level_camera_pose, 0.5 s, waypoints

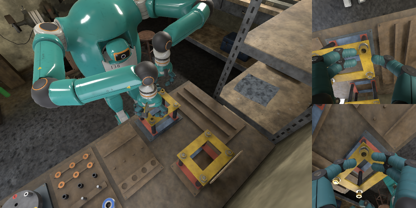R -43 537 342, 0 100 0, -99 0 14, 27, tips 0 -23 129, 12 21 130, -12 22 131. L 8 538 505, 0 100 -1, 92 0 39, 27, tips 0 22 129, 12 -21 131, -12 -21 131. Base. Camera 705, -4 80 60, 100 5 0
R489634335500600500401500514027t500500500i500500500m500500500 L502634376500600499592500539027t500500500i500500500m500500500 B500500500

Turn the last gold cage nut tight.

R489642335500600500404500527027i500501500 L502641376500600500600500498027
